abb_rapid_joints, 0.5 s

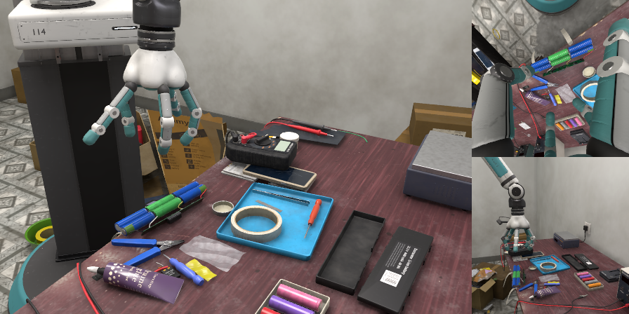R joints -22 29 114 -13 35 -13, 528 155 921, 9 -10 -99, 70 71 0, 88, tips 0 -54 147, 113 -37 129, 30 41 147, -30 41 147, -113 -37 129. Torso joints 712. Camera 1273 103 1254, -86 23 -45, 25 97 0
MoveAbsJ [-21.9,28.6,114.4,-12.7,34.6,-13.3], vmax, fine, tool0;
g_MoveTo 88.0;
Set_thumb [0.0,-54.2,147.0];
Set_index [112.9,-36.8,129.1];
Set_middle [30.0,41.2,147.0];
Set_ring [-30.0,41.2,147.0];
Set_little [-112.9,-36.8,129.1];
Set_torso [712.4];

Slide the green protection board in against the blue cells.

MoveAbsJ [-18.2,36.8,117.9,4.1,19.9,-19.6], vmax, fine, tool0;
g_MoveTo 83.5;
Set_thumb [0.0,-50.0,146.8];
Set_index [112.7,-36.8,128.3];
Set_middle [29.7,39.8,147.0];
Set_ring [-29.7,39.8,147.0];
Set_little [-112.7,-36.8,128.3];
